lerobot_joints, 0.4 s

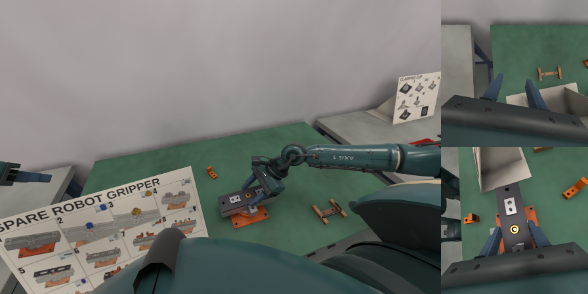R joints 60 75 -87 122 -82 48 -55, 334 -199 946, 0 57 -82, 100 0 0, 55. L joints 100 85 -97 114 -94 63 13, 467 375 1104, 47 -15 -87, -30 -95 1, 48. Torso joints 491. Base. Head -17 43. Camera 108 -24 1424, 70 -22 -68, -29 -96 0
{"right_j1.pos": 60.1, "right_j2.pos": 74.7, "right_j3.pos": -87.5, "right_j4.pos": 121.7, "right_j5.pos": -82.1, "right_j6.pos": 48.1, "right_j7.pos": -54.9, "right_grip.pos": 50, "left_j1.pos": 99.6, "left_j2.pos": 84.7, "left_j3.pos": -96.7, "left_j4.pos": 113.9, "left_j5.pos": -94.1, "left_j6.pos": 63.4, "left_j7.pos": 13.3, "left_grip.pos": 43, "t1.pos": 491.0, "forward.pos": 0.0, "left.pos": 0.0, "turn_left.pos": 0.0, "pan.pos": -17.1, "tilt.pos": 42.9}

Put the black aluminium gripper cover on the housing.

{"right_j1.pos": 59.9, "right_j2.pos": 74.6, "right_j3.pos": -87.6, "right_j4.pos": 121.6, "right_j5.pos": -82.3, "right_j6.pos": 47.9, "right_j7.pos": -54.9, "right_grip.pos": 62, "left_j1.pos": 99.7, "left_j2.pos": 84.7, "left_j3.pos": -96.6, "left_j4.pos": 113.9, "left_j5.pos": -94.0, "left_j6.pos": 63.5, "left_j7.pos": 13.3, "left_grip.pos": 43, "t1.pos": 490.8, "forward.pos": 0.0, "left.pos": 0.0, "turn_left.pos": 0.0, "pan.pos": -17.1, "tilt.pos": 42.9}
